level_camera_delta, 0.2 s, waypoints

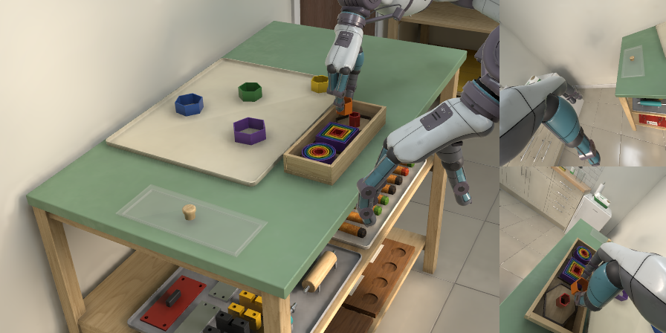R 177 749 1424, -2 100 0, -52 -1 -85, 17, tips 21 31 153, 23 83 155, 9 56 79. L 202 586 787, 0 100 0, 99 0 13, 119, tips 22 14 152, 30 -130 154, 6 -130 154. Base. Camera 843, -3 54 84, 100 6 0

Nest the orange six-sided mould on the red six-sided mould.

R526508516500501499485t501509498i501492499m500500500 L500500500500500500500 B500500500
